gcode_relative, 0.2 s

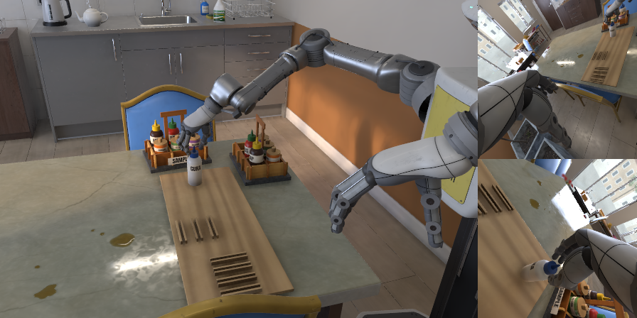R 732 -414 146, 10 -23 -97, 90 44 -1, 33, tips 14 26 134, 25 75 136, 7 75 135, -11 43 71. L 454 399 428, 0 0 -100, -91 42 0, 104, tips 9 10 133, 25 -112 135, 7 -113 135, -11 -113 131. Base. Camera 694 829 763, -8 -88 -47, -100 8 1

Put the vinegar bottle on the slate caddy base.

T1 G91 G1 X0.4 Y0.1 Z-9.8 A0.0 B0.0 C0.0 S33.4
